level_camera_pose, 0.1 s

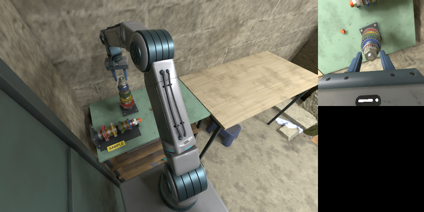R -217 470 619, 0 100 0, -99 0 -16, 45. Camera 745, 0 75 66, 100 0 0
R446618405500600500401500484045

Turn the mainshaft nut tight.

R446618405500600500419500442045
